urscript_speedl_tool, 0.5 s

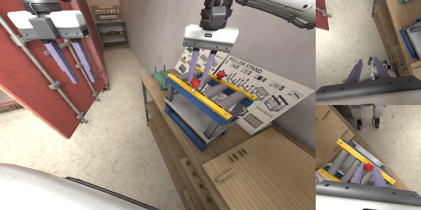R 142 218 340, 0 100 -1, -88 0 47, 32. L -245 185 309, 0 100 0, 99 0 13, 46. Base. Head 15 45. Camera 531, 0 71 70, 100 0 0

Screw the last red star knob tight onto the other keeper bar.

speedl(in_tool([0.000, 0.000, 0.029, 0.00, 0.00, 0.00]), a=5) # right
rq_move(255) # right
speedl(in_tool([0.000, 0.000, 0.000, 0.00, 0.00, 0.00]), a=5) # left
rq_move(164) # left
set_base([0.000, 0.000, 0.000])
set_head([0.00, 0.00])
